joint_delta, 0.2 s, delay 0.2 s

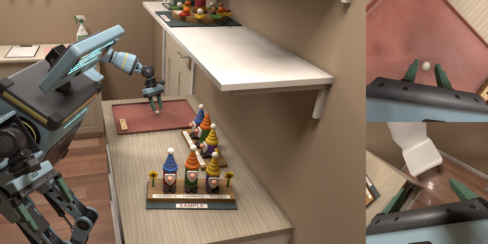R joints 148 101 -80 134 -93 98 -136, 367 -471 267, 55 -14 -82, -25 -97 0, 110. L joints 89 117 -83 102 -57 53 -59, 302 626 48, 35 -22 -91, -51 -86 1, 41. Torso joints 372. Base. Camera 840 -1062 920, -20 86 -48, 97 25 5

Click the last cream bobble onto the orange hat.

L497486468495502466485500 B500500500
